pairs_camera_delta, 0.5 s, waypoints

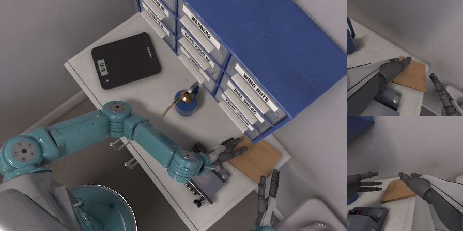R 235 231 1029, -55 -53 65, 80 -56 22, 48, tips 69 88 86, 34 145 94, 6 157 98. L 194 169 1006, 70 58 41, -21 72 -66, 48, tips 68 -88 86, 34 -144 96, 6 -157 98. Camera 1084, 0 -25 -97

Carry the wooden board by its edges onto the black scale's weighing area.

R: position x=-8 y=+0 z=+21 rotation rx=-0.3 ry=+0.7 rz=-0.2 grip=+1 thumb thumb_x=+1 thumb_y=+0 thumb_z=+0 index index_x=+0 index_y=+1 index_z=-1 middle middle_x=+0 middle_y=+1 middle_z=+0 | L: position x=+12 y=+13 z=+16 rotation rx=+0.0 ry=-0.2 rz=-0.8 grip=+1 thumb thumb_x=+1 thumb_y=+0 thumb_z=+0 index index_x=+0 index_y=-2 index_z=-3 middle middle_x=+0 middle_y=+0 middle_z=+0
